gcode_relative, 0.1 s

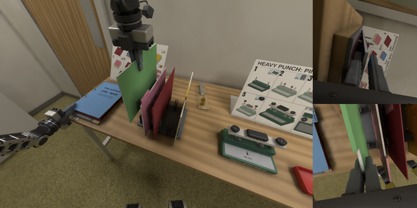R 489 36 312, 13 -6 -99, -40 -92 0, 5. L 580 431 42, 95 -32 -4, 4 -1 100, 13. Base. Camera 121 -5 490, 71 -4 -71, -6 -100 0

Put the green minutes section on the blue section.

T1 G91 G1 X-11.3 Y4.5 Z23.1 A0.0 B0.0 C0.0 S0.0
T2 G91 G1 X-5.4 Y2.6 Z0.2 A0.0 B0.0 C0.0 S13.9
